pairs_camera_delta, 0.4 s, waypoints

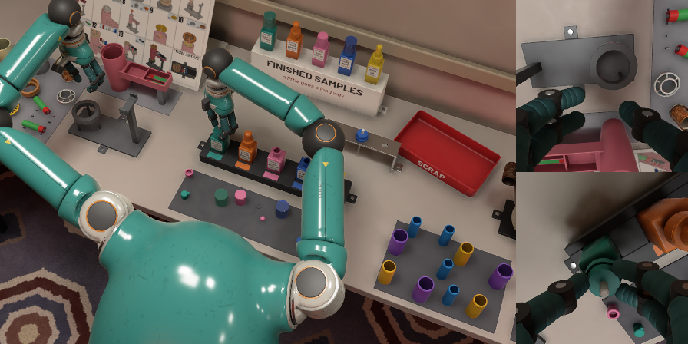R -98 -114 1763, -3 56 83, 62 66 -43, 19, tips 0 -19 145, 12 17 146, -12 18 146. L -433 -228 1741, -1 55 84, -86 -43 27, 28, tips 0 23 146, 12 -22 147, -12 -22 146. Base. Camera 1520, 2 -55 -84

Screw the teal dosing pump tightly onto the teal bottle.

R: position x=+2 y=+1 z=+0 rotation rx=-0.8 ry=+16.8 rz=+24.9 grip=-16 thumb thumb_x=+0 thumb_y=+15 thumb_z=-6 index index_x=+0 index_y=-10 index_z=-4 middle middle_x=+0 middle_y=-11 middle_z=-4 | L: position x=+0 y=+0 z=+0 grip=+1 thumb thumb_x=+0 thumb_y=+0 thumb_z=+0 index index_x=+0 index_y=+0 index_z=+0 middle middle_x=+0 middle_y=+0 middle_z=+0 | base forward=+0 left=+0 turn_left=+0.0
